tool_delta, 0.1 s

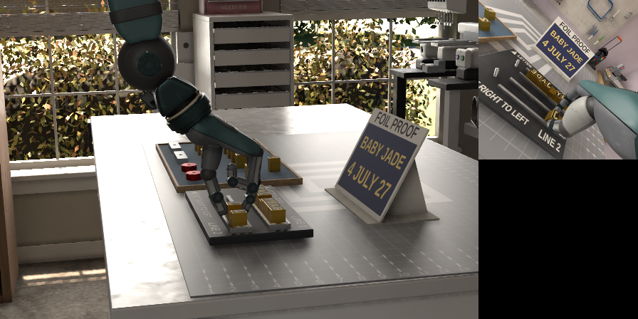R -13 305 1078, 0 100 0, 98 0 18, 6, tips 15 32 124, 16 61 125, 6 44 63. Base. Camera 348, 0 22 98, 100 2 0

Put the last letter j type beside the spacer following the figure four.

R498501501500500500494t501513496i502488496m500500501 B500500500
